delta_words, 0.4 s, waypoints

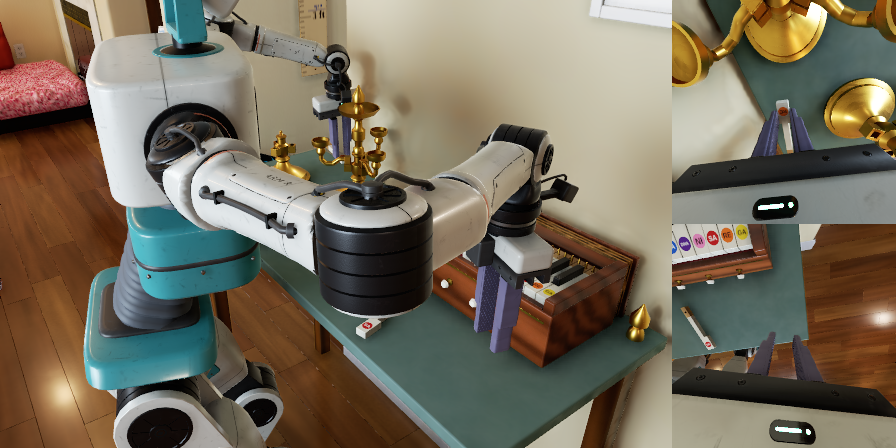R 202 510 612, 0 100 0, 29 0 -96, 32. L 4 592 1470, 3 99 11, -93 7 -37, 21. Base. Camera 658, -1 48 87, 100 2 0

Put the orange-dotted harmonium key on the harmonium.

R right 0 L left 32 up 131 near 73 tipaway 0 close 21
